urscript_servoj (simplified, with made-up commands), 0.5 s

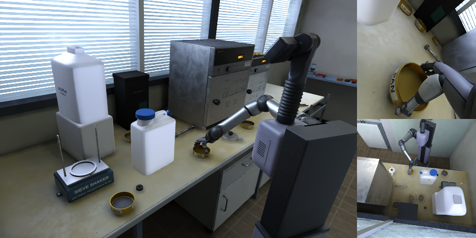R joints 98 6 49 90 -132 -45 101, 526 85 27, 3 0 -100, 97 23 3, 81, tips 13 -17 100, 18 96 99, 3 96 102, -10 94 100. Torso joints 741. Base. Camera -535 639 769, 85 -32 -41, -33 -94 5
servoj([1.7089, 0.1030, 0.8528, 1.5655, -2.3106, -0.7790, 1.7601])
rq_move(0)
set_thumb([0.013, -0.017, 0.100])
set_index([0.018, 0.096, 0.099])
set_middle([0.003, 0.096, 0.102])
set_ring([-0.010, 0.094, 0.100])
set_torso([0.741])
set_base([0.000, 0.000, 0.0000])

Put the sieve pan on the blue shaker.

servoj([1.8373, 0.1448, 0.8887, 1.7072, -2.2270, -0.8380, 1.7529])
set_thumb([0.012, -0.004, 0.104])
set_index([0.018, 0.090, 0.102])
set_middle([0.004, 0.087, 0.103])
set_ring([-0.011, 0.090, 0.101])
